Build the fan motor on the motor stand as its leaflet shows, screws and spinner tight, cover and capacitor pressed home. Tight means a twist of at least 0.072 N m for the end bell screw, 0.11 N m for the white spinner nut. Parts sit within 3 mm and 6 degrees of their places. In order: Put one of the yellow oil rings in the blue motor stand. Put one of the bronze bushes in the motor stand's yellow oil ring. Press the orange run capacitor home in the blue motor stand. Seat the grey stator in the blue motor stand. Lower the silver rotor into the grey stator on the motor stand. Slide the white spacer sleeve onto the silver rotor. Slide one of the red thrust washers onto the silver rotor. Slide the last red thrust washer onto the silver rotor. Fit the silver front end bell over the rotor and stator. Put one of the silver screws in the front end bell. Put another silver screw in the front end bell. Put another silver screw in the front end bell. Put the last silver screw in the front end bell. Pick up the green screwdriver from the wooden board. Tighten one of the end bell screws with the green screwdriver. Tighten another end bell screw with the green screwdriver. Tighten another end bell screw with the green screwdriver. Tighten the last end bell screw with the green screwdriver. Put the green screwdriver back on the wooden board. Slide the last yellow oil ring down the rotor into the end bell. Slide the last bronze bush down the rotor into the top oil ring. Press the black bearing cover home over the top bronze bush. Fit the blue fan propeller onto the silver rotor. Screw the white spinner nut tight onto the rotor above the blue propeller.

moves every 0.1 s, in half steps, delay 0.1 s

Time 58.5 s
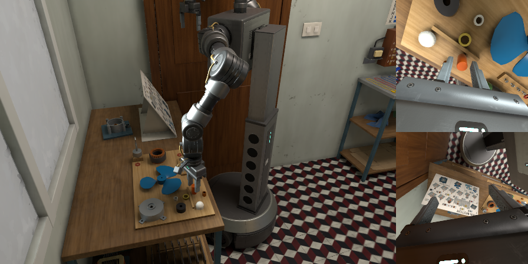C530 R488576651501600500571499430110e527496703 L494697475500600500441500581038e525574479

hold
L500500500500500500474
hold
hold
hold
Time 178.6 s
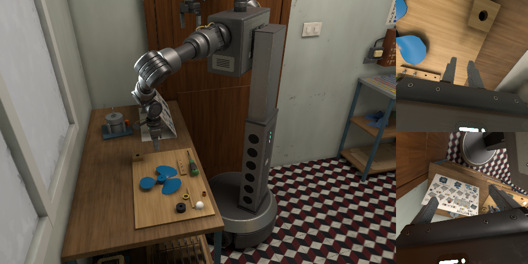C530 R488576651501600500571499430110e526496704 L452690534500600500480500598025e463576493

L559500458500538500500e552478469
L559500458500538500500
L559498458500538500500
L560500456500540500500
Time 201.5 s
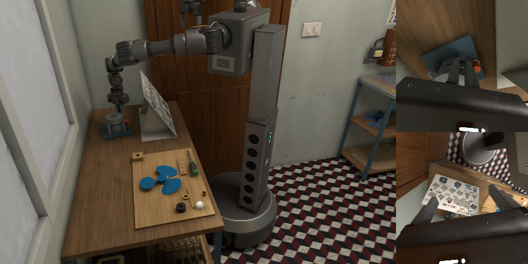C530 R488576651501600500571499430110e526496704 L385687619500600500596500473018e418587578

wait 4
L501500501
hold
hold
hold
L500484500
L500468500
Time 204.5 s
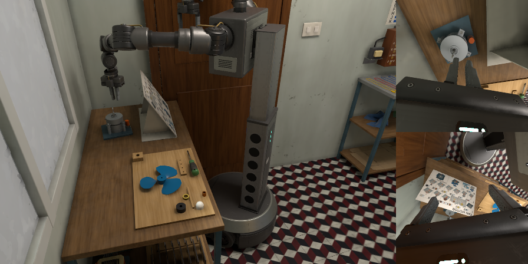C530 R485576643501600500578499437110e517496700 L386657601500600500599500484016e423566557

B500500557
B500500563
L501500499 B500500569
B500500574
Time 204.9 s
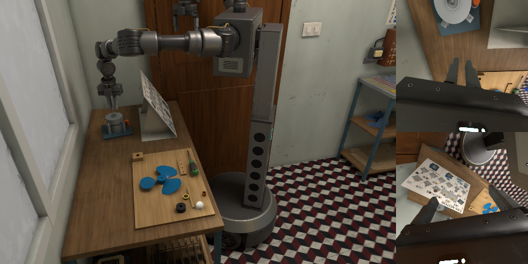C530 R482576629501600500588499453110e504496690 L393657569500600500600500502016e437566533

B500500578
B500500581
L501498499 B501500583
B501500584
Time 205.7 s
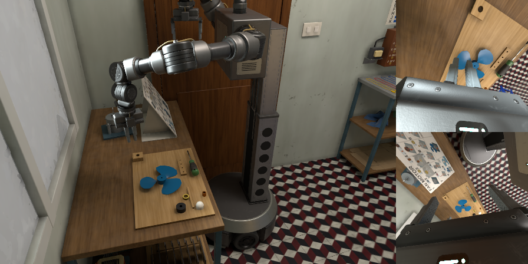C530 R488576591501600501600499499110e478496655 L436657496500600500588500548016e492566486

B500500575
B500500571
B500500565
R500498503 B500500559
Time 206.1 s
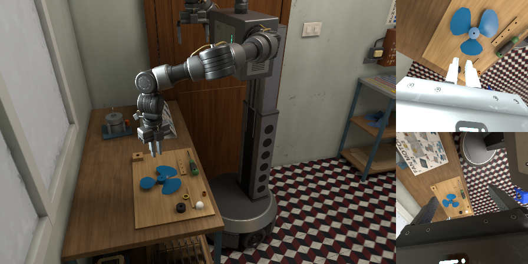C530 R496576576501600501598499520110e472496637 L465657473500600500575500566016e522566474

L499500501 B500500552
B500500544
R498500504 L497500503 B501500536
B501500528
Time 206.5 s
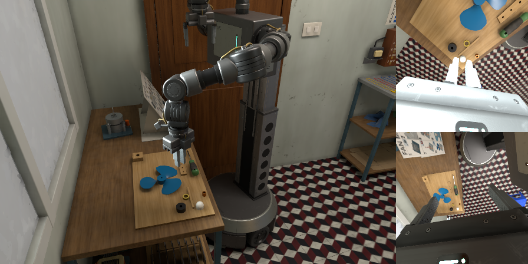C530 R503575567500600501594499534110e471496625 L488657461500600500565500576016e542566470

B500500519
L497498503 B500500510
hold
L497498503
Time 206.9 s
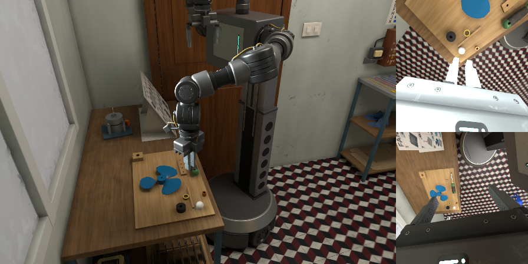C530 R504576566500600501593499537110e471496622 L492657459500600500563500578016e547566470

R497500503
hold
hold
R501500499
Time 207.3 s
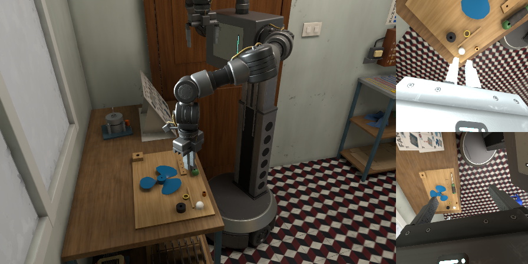C530 R504576566501600501593499537110e470496622 L491657459500600500563500578016e547566470

hold
hold
hold
L499500523500506500523
L499502547500514500500
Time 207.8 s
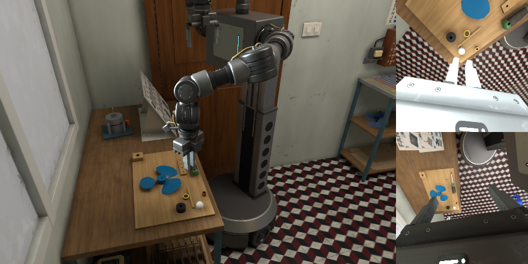C530 R504576566501600501593499537110e470496622 L491657460500600500564500577016e547566470

L499510574500522500500
L500520592500528500500
L498538599500530500500
L497554598500528500500
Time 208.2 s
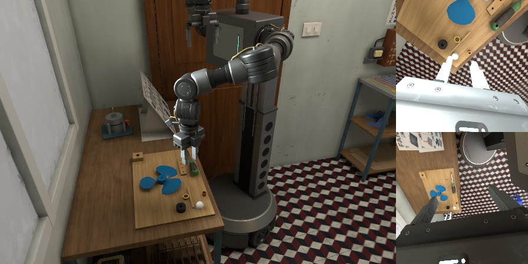C530 R504576566501600501593499537110e470496622 L491660475500600500575500566039e546568470

L498564596500528500500
L498564593501528499500
L498562593503528500500
L500562595501528501500
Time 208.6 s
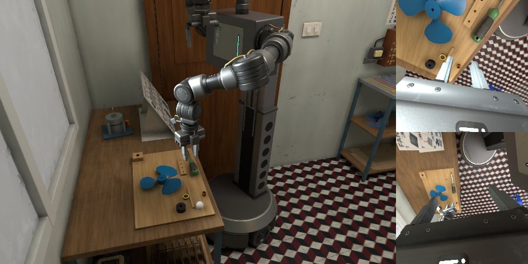C530 R504576566501600501593499537110e470496622 L490672494500600500587500550039e539576474

L500562595500528500500
L498562593500526500500
L499556585500524500500
L498548572500522500500
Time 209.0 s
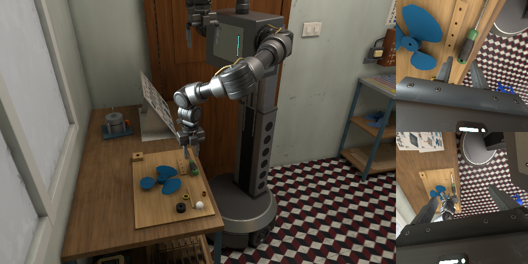C530 R504576566501600501593499537110e470496622 L490685513500600500594500533039e529586481

L499538550500516500500
L501530528
L502518511501502501500
hold
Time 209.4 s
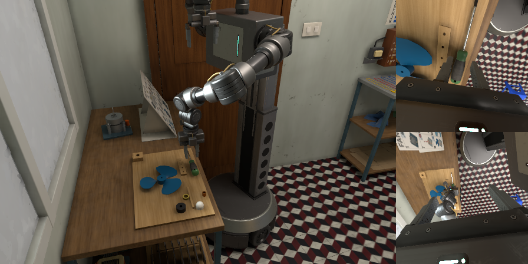C530 R504576566501600501593499537110e470496622 L490693522500600500597500524039e526591485

hold
hold
hold
L497518500500502500500
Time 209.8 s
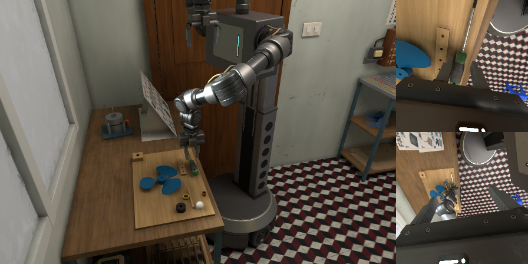C530 R504576566501600501593499537110e470496622 L490693522500600500597500524039e526591484

L496534501e492520512
L499540501e491522514
L499534501
L500526500
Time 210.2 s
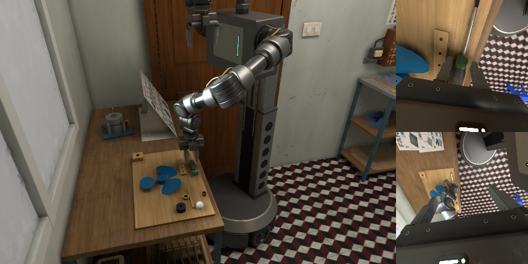C530 R504576566501600501593499537110e470496622 L490701522500600500597500523039e525595486

L500518500
L500510500
hold
hold
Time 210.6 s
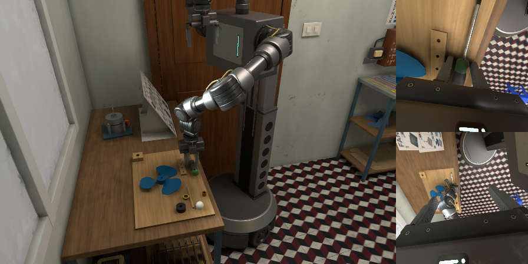C530 R504576566501600501593499537110e470496622 L490703522500600500597500523039e525597487

hold
L500498500500500500477
hold
hold
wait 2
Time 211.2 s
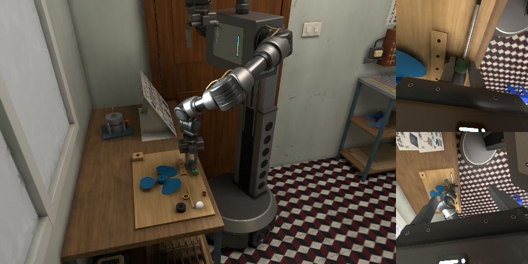C530 R504576566501600501593499537110e470496622 L490702522500600500597500523026e525597487

hold
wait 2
R494504500499490499460 L497482503501492501500
R487510498496478498460 L493464504504482502500
R478518496494464497460 L487452506508464503500
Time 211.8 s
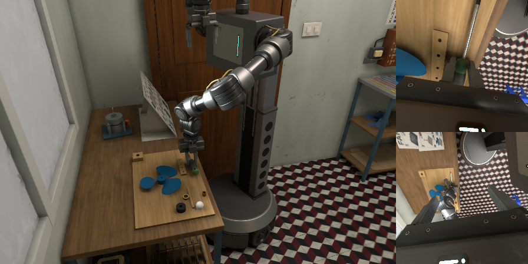C530 R503576566501600500590499543093e469496622 L489699522499600501596501528026e526595486

R473524494493456495460 L483454510513450505500
R469526493490450495473 L480456513514442506500
R469526493489448497500 L477460513515440505500
R468526494490448498500 L477462513517438504500
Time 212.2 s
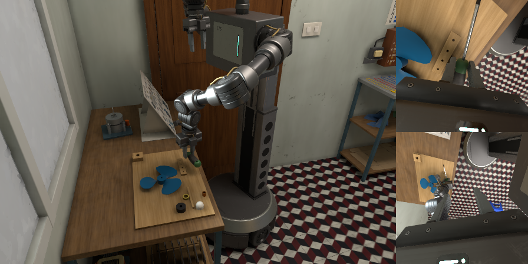C530 R496582564505600494568501574052e462500624 L484689525492599510575499566026e530593482

R471526494489448499500e472512514 L477462513518438502500
R469526493489450499500e471512516 L478462515520440501500
R469524493489450499500e471512516 L477462513520440498500
R469524493487448501500 L477462513521440497500
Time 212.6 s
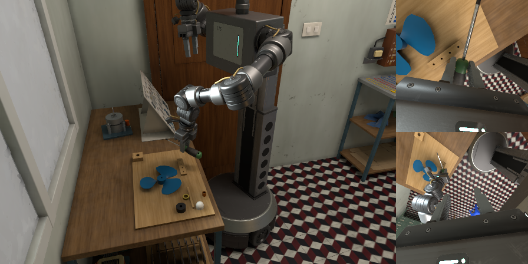C530 R491587563508599490542506591052e456502627 L481683527487598518546490588026e534593479

R468526494486448502500 L477462513523440495500
R468526494486450502500 L478462515523442495500
R469526493486450502500 L478462515524442494500
R471526494486450502500 L477462513526442493500
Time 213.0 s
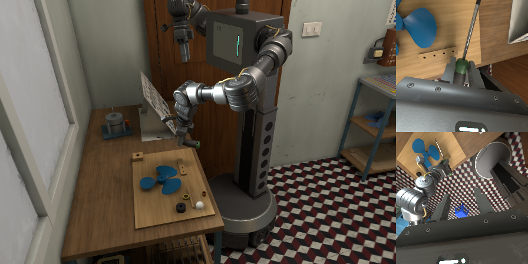C530 R484592562512598484507515599052e449506629 L476675530481594527506474596026e537593477

R471526494486450505500 L478462512526442490500
R469526493486450505500e477516513 L478462512526444490500
R469524493486450505500 L478462515527444489500
R469524493484450506500 L478460515529444487500
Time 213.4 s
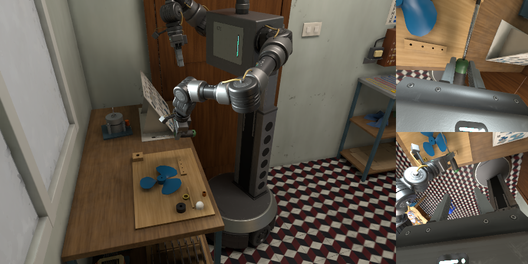C530 R477598560516596479468526591052e444510632 L471666533474590536462456581026e539594476

R469524493483450508500 L477460513530446486500
R469526493481450506500 L477460510530446486500e507500496
R468526494483452508500 L478462512531446483500e507500496
R468524494481452509500 L477460513532448482500
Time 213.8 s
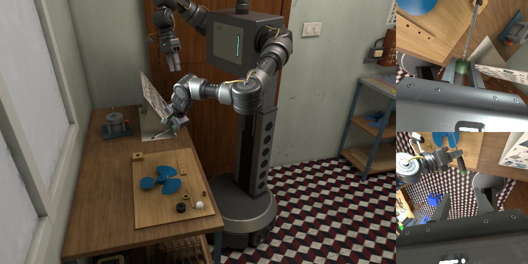C530 R472603559519594474441533574052e439515634 L467659535469585543434448555026e541595475

R471526494481452509500 L478462515534450480500
R471526494481452509500e478522515 L478462512534450480500
R469526493480452510500e481520512 L480462513535450479500
R469524493480452513500 L478462512535452479500
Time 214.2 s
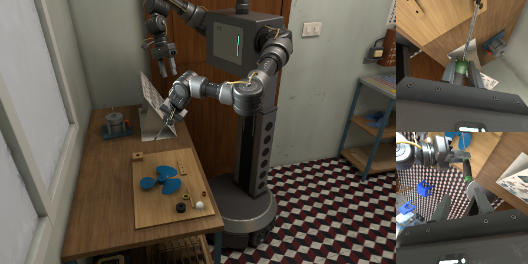C530 R465608557523592469419536545052e434520637 L462652538464579551414451515026e542596475

R469524493480452513500 L480466513536454478500
R471524494480454513500 L478478515537454475500
R468526494478454512500 L477488513537456475500
R468526494477454513500 L477496513538458474500
